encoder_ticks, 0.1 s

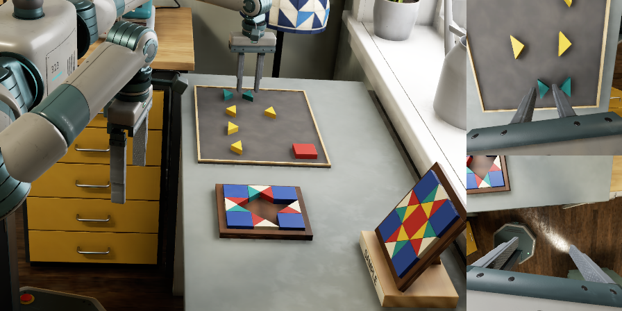R joints 108 69 -72 131 -61 111 -111, 380 -351 228, 0 0 -100, 0 -100 0, 128. L joints 96 81 -95 106 91 -91 -47, 490 546 41, 0 0 -100, -95 -32 0, 41. Torso joints 632. Camera 706 -1547 967, -10 87 -48, 98 16 8
3279,2835,1227,3543,1359,3308,783,128,3144,2971,967,3252,3089,1015,1514,41,632

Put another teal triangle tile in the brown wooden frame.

3279,2835,1227,3543,1359,3308,783,128,3131,2973,962,3253,3082,1032,1514,41,632
